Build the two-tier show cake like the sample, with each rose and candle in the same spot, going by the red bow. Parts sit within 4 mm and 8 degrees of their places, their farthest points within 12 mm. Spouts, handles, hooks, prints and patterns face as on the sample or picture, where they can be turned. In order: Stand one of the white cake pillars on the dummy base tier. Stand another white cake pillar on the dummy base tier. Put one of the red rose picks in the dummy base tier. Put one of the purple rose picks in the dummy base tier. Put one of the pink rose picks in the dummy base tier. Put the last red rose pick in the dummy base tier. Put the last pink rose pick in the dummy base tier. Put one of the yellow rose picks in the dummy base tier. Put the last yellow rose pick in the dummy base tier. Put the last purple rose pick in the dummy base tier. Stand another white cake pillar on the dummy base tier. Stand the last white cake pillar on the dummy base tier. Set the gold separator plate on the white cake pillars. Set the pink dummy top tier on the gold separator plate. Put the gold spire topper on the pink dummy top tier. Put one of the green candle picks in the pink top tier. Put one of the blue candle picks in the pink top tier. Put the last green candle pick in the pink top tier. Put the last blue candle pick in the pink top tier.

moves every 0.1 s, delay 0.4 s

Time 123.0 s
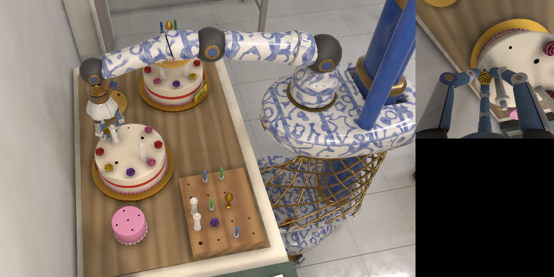C552 R421772464498600499572501430020t500482646i516509646m485509646e501699484

R500507500
R500509500m516490491
R500510500
R500510500
R499510500
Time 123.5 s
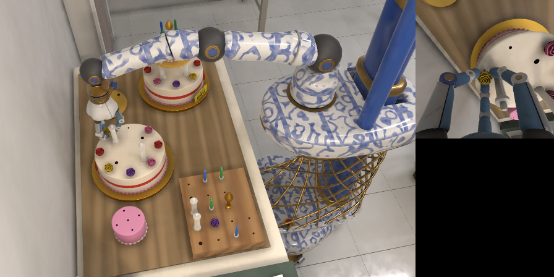C552 R421772464498600499572501430020t500482646i516509646m485509646e501699484

hold
hold
hold
hold
hold
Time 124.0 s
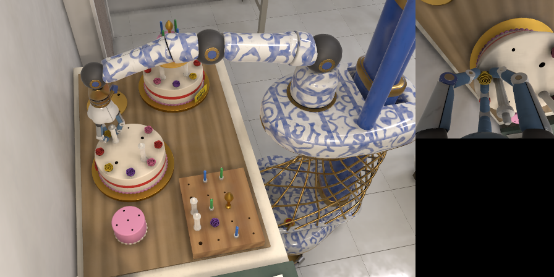C552 R421776464498600499572501430020t500482646i516509646m485509646e500701484

R499506501
R499508501
R499509501
hold
Ri485491492
hold
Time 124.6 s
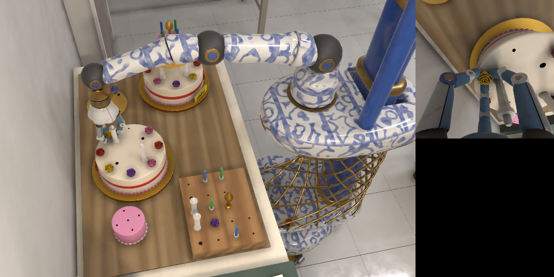C552 R421776464498600499572501431020t500482646i515509646m484509646e500702484

hold
hold
hold
hold
hold
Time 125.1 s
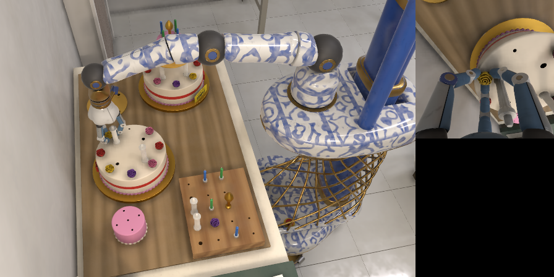C552 R421776463498600498572500431020t500483646i516510645m485510646e500702484

hold
hold
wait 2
R497508504
hold
hold
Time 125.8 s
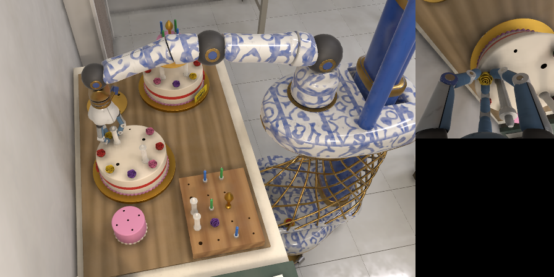C552 R421776463498600498572500431020t500484646i515511645m485511646e500702484

hold
hold
hold
hold
hold
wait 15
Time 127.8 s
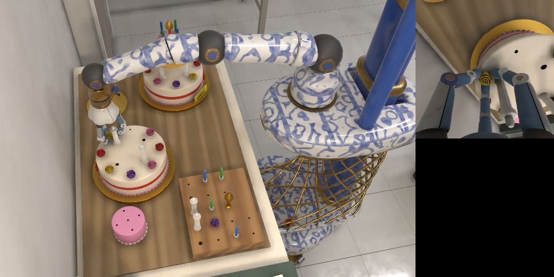C552 R421776463498600498572500431020t500484646i515511645m484511646e500702484

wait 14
R497505503t500508496i489492495m512492494
R497502503t500502499i497498499m504498499
R497500503t500499500i501500500m499500500
R498499503t500498500i501500500m499500500
Rt500497500i501499499m499499499
Rt500497500i501500499m499500499
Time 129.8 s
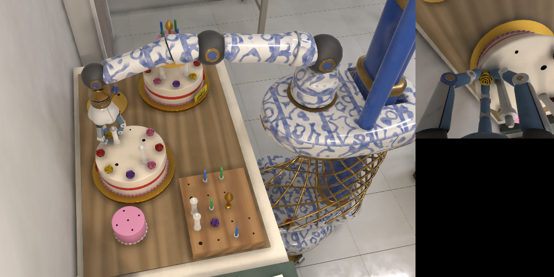C552 R421776463498600498572500431020t500484646i515511645m484511646e500702484

Rt500494500i504501500m497500499
Rt500494501i506501501m496500500
R500499500m496500500
R502497497i502500501m498500500
R504496495t500499500
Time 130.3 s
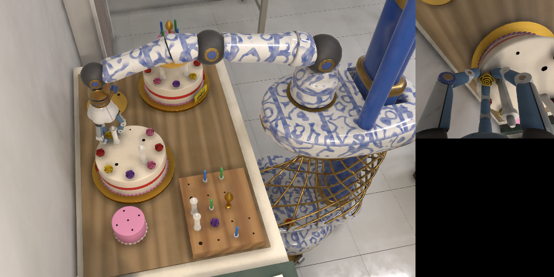C552 R421776464498600499572501430028t500480646i518513645m481514646e500701484

Rt500499500i499499500m501500500
hold
hold
Rt500505500i496497500m504498500
hold
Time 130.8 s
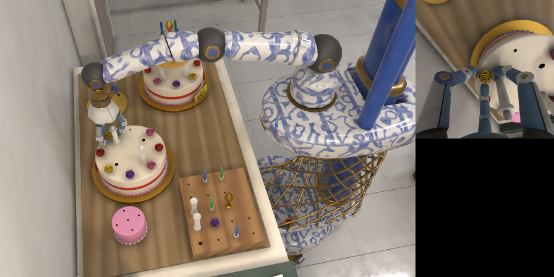C552 R422775463498600499572501431036t500475647i523514646m477513646e501699484

Rt500505500i496498500m504497500
Rt500505500i496498500m504497500
Rt500505500i496498500m504497500
Rt500499500i496498500m504498500
Rt500503498i497498498m503498498
Rt500509496i491495495m509494495
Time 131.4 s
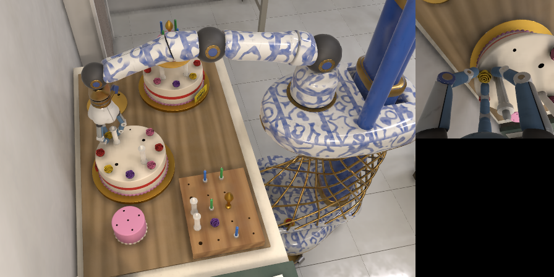C552 R422775463498600499572501430027t500479647i519511646m481511646e501699484

Rt500514494i486492492m515491492
Rt500514494i485491492m516491492
Ri485491492m516491491
hold
hold
R500502500
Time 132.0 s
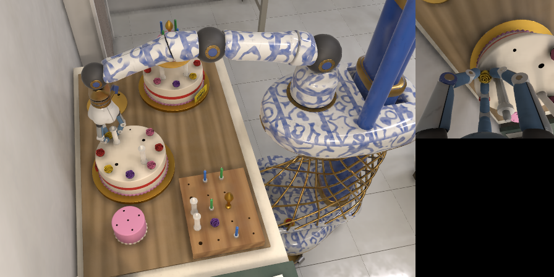C552 R421775463498600499572501430021t500482646i516510646m484510646e501699484

R500504500
R500504500
R500505500
hold
hold
R500501500t500506497i492495496m507495496
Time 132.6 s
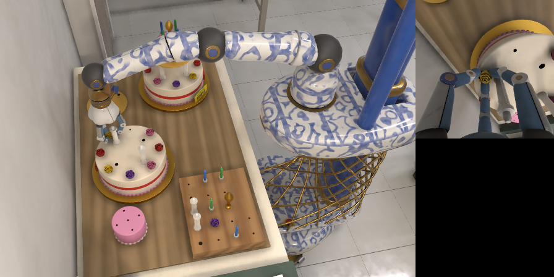C552 R421776463498600499572501430020t500483646i516509646m484510646e501699484

R501500500t500499500i499500500m501500500
R500500500i501500500m499500500
R500500500t500499500i501501500m499501500
Rt500498500i502501500m499501500
Rt500498500i502501500m498501500
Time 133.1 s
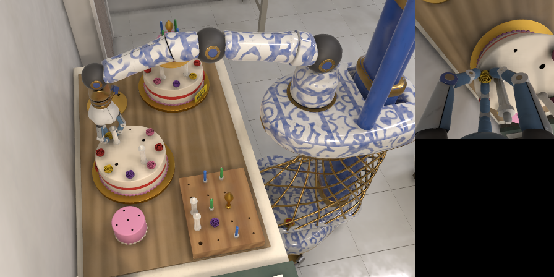C552 R421776463498600499572501430021t500483646i516509646m484510646e501699484

Rt500494500i504503500m496502500
Ri503502500
Ri503501500m497501500
R500498500
R500489500
R500478500
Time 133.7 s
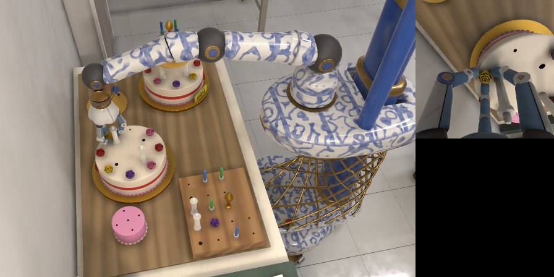C552 R421776463498600499572501430029t500478647i520511646m481512646e501699484

R501463500
R503452498500500501500
R513451490500501500500
R525458479500502499500
R536477469500502499500
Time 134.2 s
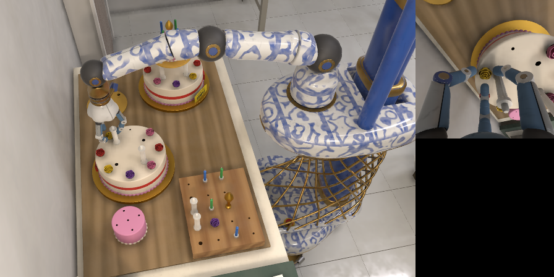C552 R421771463498600499572501430035t500474646i522513646m478513646e501697484

R544495463500502499500
R548503461500503499500e528460485
R549505461500504499500
R549505461500503499500
R548505460500503499500
